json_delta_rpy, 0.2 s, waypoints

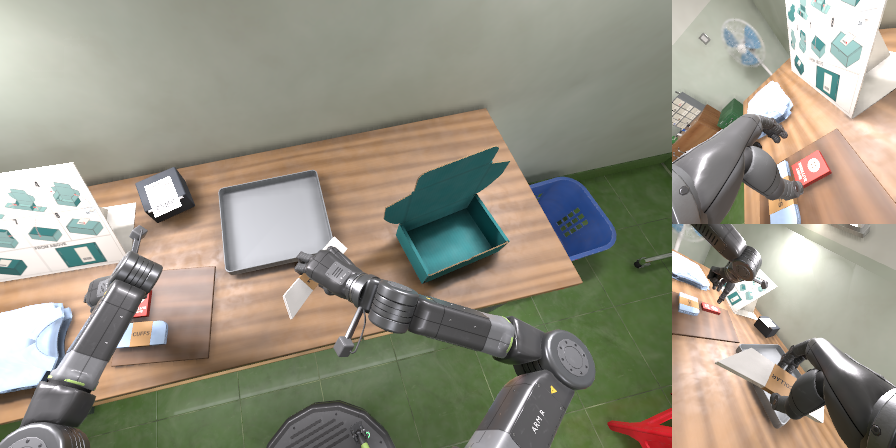R 468 -229 193, 37 17 -91, 83 39 41, 36, tips 14 21 124, 24 73 126, 6 73 125, -10 43 56, -22 41 51. L 667 192 97, 5 13 -99, -35 -93 -14, 70, tips 15 -4 125, 23 -89 125, 6 -89 125, -10 -40 66, -21 -39 59. Base. Camera 241 -187 910, 40 -18 -90, -46 -89 -3

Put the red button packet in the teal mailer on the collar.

{"right": {"position": {"x": -0.1, "y": -0.3, "z": 0.0}, "grip": 0.23, "thumb": {"thumb_x": 1.6, "thumb_y": 10.2, "thumb_z": -1.8}, "index": {"index_x": -1.0, "index_y": -4.8, "index_z": -0.7}, "middle": {"middle_x": 0.3, "middle_y": -4.0, "middle_z": -1.2}, "ring": {"ring_x": -0.3, "ring_y": -0.5, "ring_z": -0.1}, "little": {"little_x": 0.4, "little_y": 0.0, "little_z": 0.1}}, "left": {"position": {"x": -0.4, "y": -0.2, "z": -8.1}, "rotation": {"roll": -0.9, "pitch": 0.6, "yaw": 0.0}, "thumb": {"thumb_x": 0.0, "thumb_y": 0.1, "thumb_z": 0.0}, "index": {"index_x": 0.0, "index_y": -0.2, "index_z": 0.0}, "middle": {"middle_x": 0.0, "middle_y": -0.2, "middle_z": 0.0}, "ring": {"ring_x": -0.1, "ring_y": -0.1, "ring_z": -0.2}, "little": {"little_x": 0.3, "little_y": 0.6, "little_z": -0.3}}}
